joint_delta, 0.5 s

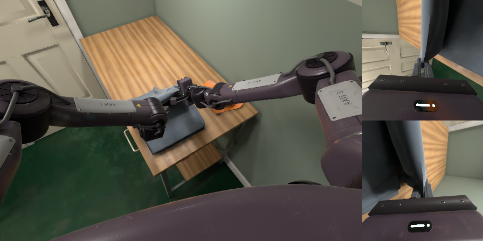R joints 76 36 -122 78 9 -25 11, 685 -145 958, 81 26 -53, 50 16 85, 8. L joints 81 1 -124 79 -67 -60 105, 588 57 971, 81 26 -53, -51 -16 -85, 8. Torso joints 878. Base. Head -14 57. Camera 125 -19 1574, 52 -13 -84, -25 -97 0

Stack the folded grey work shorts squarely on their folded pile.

R441528495523596484434497 L424471506472455423552497 E500500
